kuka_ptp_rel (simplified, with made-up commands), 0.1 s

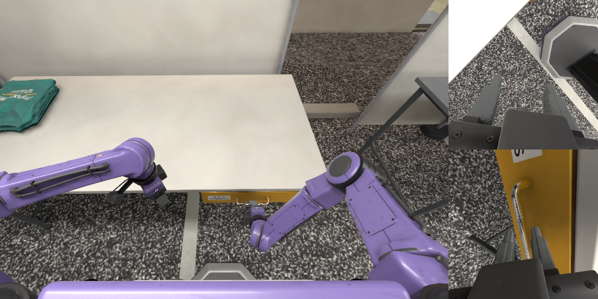R joints 72 14 31 100 -153 -83 79, 410 -123 705, 72 1 -70, 70 1 72, 24. L joints 70 66 94 132 -73 -103 47, 369 208 945, 0 0 -100, -78 -63 0, 60. Torso joints 822. Base. Head 0 54. Camera 123 0 1528, 58 0 -81, 0 -100 0

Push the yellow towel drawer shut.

R: PTP_REL {A1 0.66, A2 0.50, A3 0.10, A4 1.91, A5 0.63, A6 -0.90, A7 0.04}
R: GRIP(31.3)
